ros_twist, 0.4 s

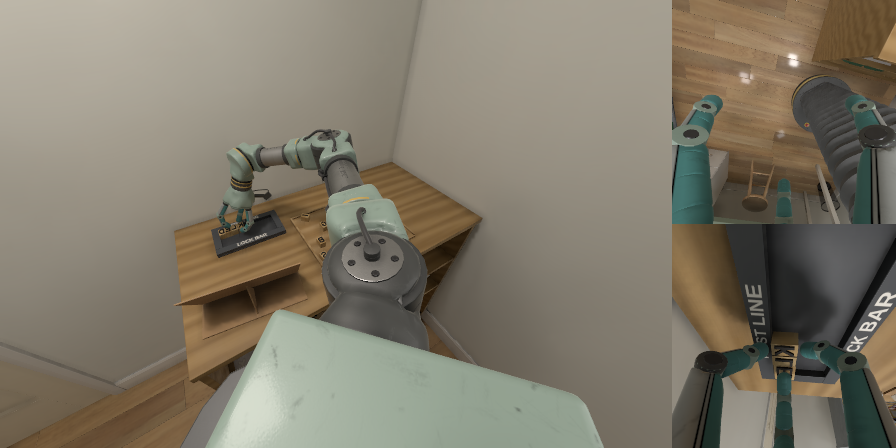R 527 -525 888, 29 21 -93, -32 94 11, 39, tips 0 -29 146, 25 15 147, -22 13 145. L 423 160 1088, 0 0 -100, 0 -100 0, 142, tips 0 82 147, 71 -41 147, -71 -41 147. Base. Head -74 43. Camera 49 -82 1413, 20 -70 -68, -96 -27 0

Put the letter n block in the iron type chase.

right_twist: {linear: {x: -0.042, y: -0.031, z: 0.057}, angular: {x: 0.00, y: 0.00, z: -0.09}}
right_gripper: {position: 0.041}
right_thumb: {thumb_x: 0.000, thumb_y: 0.000, thumb_z: 0.000}
right_index: {index_x: 0.000, index_y: 0.000, index_z: 0.000}
right_middle: {middle_x: -0.003, middle_y: 0.002, middle_z: 0.003}
left_twist: {linear: {x: 0.000, y: 0.000, z: 0.000}, angular: {x: 0.00, y: 0.00, z: 0.00}}
left_gripper: {position: 0.142}
left_thumb: {thumb_x: 0.000, thumb_y: 0.000, thumb_z: 0.000}
left_index: {index_x: 0.000, index_y: 0.000, index_z: 0.000}
left_middle: {middle_x: 0.000, middle_y: 0.000, middle_z: 0.000}
cmd_vel: {linear: {x: 0.000, y: 0.000}, angular: {z: 0.000}}
head: {pan: 0.00, tilt: 0.00}
